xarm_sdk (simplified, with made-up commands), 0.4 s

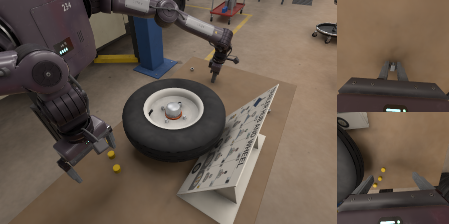R 338 -259 221, -1 1 -100, -25 -97 0, 110. L 559 492 16, -9 0 -100, -8 -100 0, 21. Base. Camera 624 -442 664, -25 66 -71, 95 32 -4
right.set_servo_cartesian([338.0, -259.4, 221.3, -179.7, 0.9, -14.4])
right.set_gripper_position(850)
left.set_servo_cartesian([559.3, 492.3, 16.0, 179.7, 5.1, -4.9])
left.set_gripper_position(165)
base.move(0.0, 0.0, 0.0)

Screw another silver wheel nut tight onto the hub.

right.set_servo_cartesian([338.2, -259.4, 221.1, -179.7, 0.9, -14.4])
left.set_servo_cartesian([558.3, 493.0, 31.0, 180.6, 4.7, -4.1])
left.set_gripper_position(76)
